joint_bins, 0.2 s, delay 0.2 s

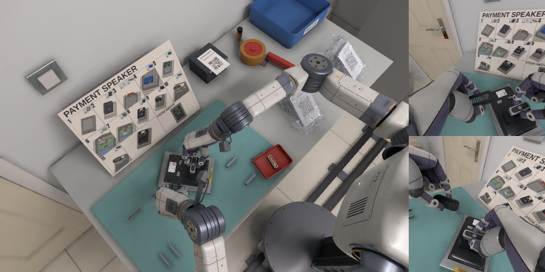R joints 86 15 -80 86 68 -57 62, 594 125 976, -14 41 -90, 94 35 2, 4, tips 15 33 124, 16 60 125, 6 45 62, -10 43 56, -22 42 50. L joints 56 52 -35 114 54 -84 76, 591 229 1015, 19 -46 -87, -92 -38 0, 10, tips 15 -30 124, 16 -65 125, 6 -45 63, -10 -43 56, -22 -42 51. Torso joints 616. Base. Camera 411 367 1841, 21 -36 -91, -86 -51 0

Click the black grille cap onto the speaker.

127 128 128 128 127 128 129 0 128 128 128 128 128 128 128 128 128 128 128 128 128 128 128 128 128 128 128 128 128 128 0 128 128 128 128 128 128 128 128 128 128 128 128 128 128 128 128 128 128 128
